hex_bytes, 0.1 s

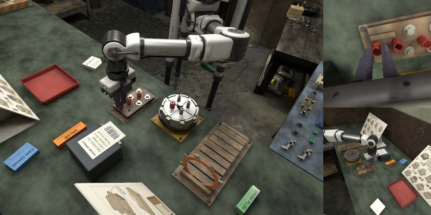R -105 552 517, 0 100 0, 63 0 78, 16. Base. Camera 610, 5 74 67, 100 -7 0

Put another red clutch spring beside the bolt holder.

7FD80180B8018027F4B6F800800800
